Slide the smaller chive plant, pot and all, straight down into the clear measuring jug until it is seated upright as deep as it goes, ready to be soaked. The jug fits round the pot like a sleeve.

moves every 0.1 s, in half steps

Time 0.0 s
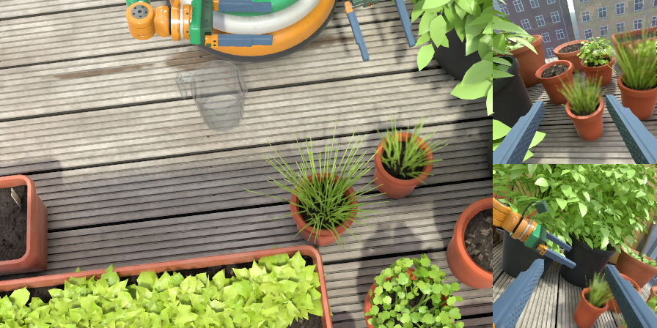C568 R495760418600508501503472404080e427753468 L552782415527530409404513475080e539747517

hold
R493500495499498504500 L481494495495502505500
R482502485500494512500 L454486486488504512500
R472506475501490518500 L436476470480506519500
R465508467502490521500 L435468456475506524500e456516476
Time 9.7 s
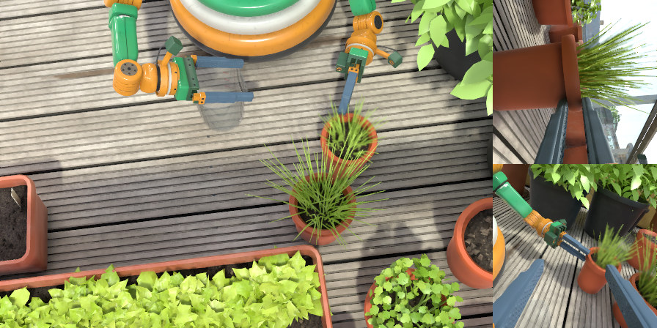C568 R482792407593535515523478405080e421773448 L528823401466502406500400498017e535785491

L405492520496540501500
L407492518496540499500e514498488
L412494517498536500500e511498486
L418496516498532500500e505500481
L430498514498528502500e502500478
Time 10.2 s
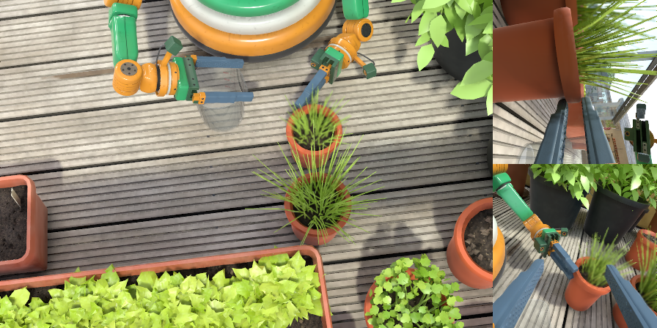C568 R482792407593535515523478405080e421773448 L505822406439501421500400498017e537785489

L445500511498522500512e502502480
L468500507498514500500
L489500502
hold
L502500502
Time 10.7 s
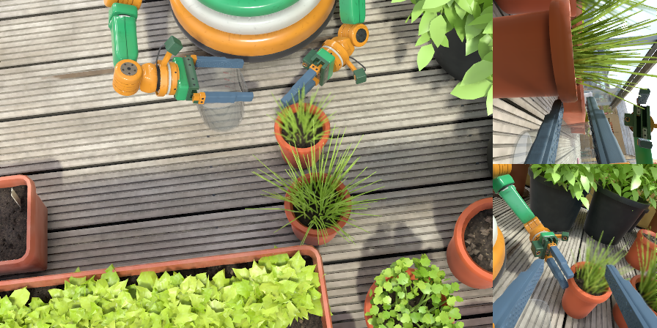C568 R482792407593535515523478405080e421773448 L500822407433500426500400499029e537785486

L508498510
L517494517
L520492522
L519492522
L512494514
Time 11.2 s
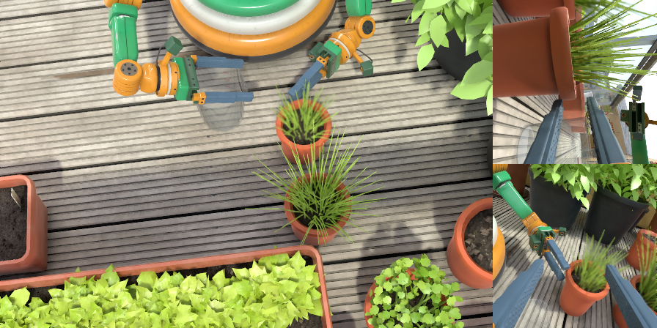C568 R482792407593535515523478405080e421773448 L504822411433501426500400499030e539785491

L503496505
hold
hold
L500502502
L499508506498500498500
R500504498500502502500 L503512515492498486500
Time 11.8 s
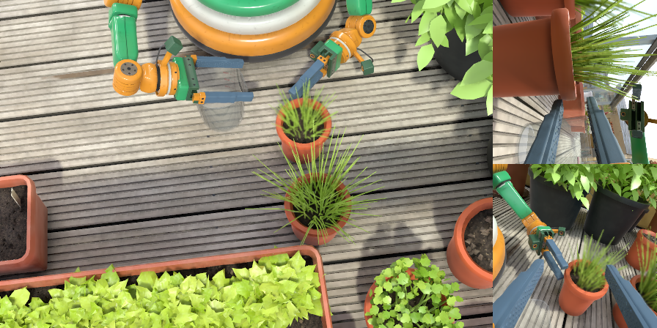C568 R482792407593535515523478405080e421773448 L504822412433501426500400499030e539785491

R501508496499502504500 L508514524488496474500
R501510494501502506500 L515514521486496467500
R499512494501502506500 L518510513486496465500
R499512494501504506500 L519508509486496463500
R499512494501504506500 L521508508484496463500
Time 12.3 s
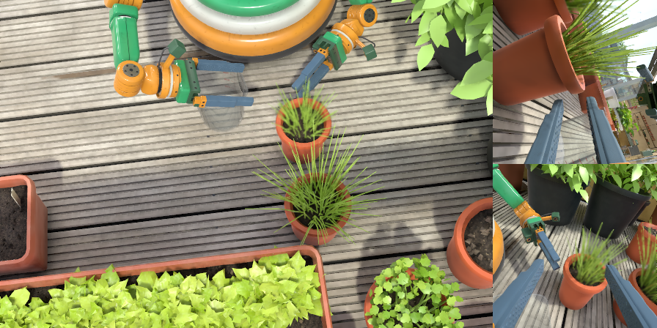C568 R482794405591539513522480405080e422773448 L507825416437510423472405510029e540784499

R499512492501504508500 L519506507484496463500
R499512492 L519504505484496463500
R499514492501504506500 L519502505486496463500
R499514492501504508500 L519502505486496463503
R501512492501504508500 L518500503486498465500
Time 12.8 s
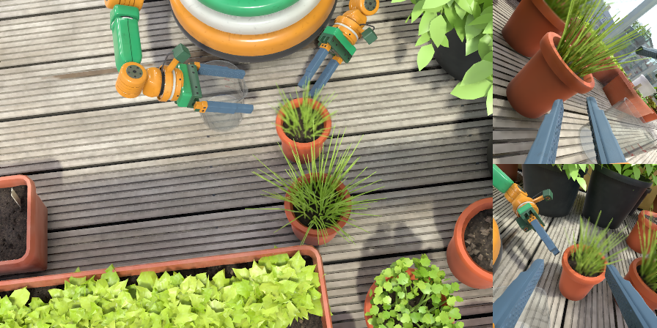C568 R482798403589543511521482404080e422772447 L512826418444519420444420520029e539782505

R501514492501502508500 L516498503486498465505
R499516492501502508500 L516496501486498463500
R499514492501504508500 L516494501486496463504
R502514490501504508500 L516492501486496463500
R502516490501504508500 L514490498486498463505
